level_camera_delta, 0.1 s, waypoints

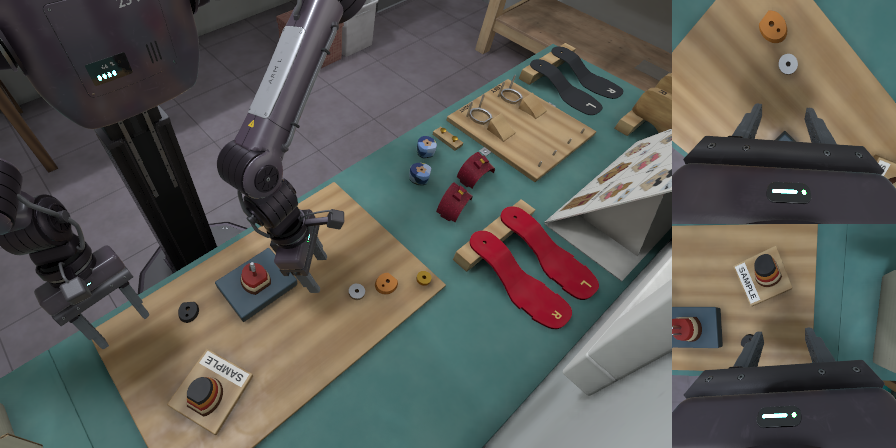R -325 652 272, 26 93 -25, -71 0 -71, 60. L -23 727 415, 33 94 -6, -17 0 -99, 62. Base. Camera 796, 2 81 59, 100 -2 0

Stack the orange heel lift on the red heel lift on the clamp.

R500500500500499500500 L616506505500510498500 B500500500
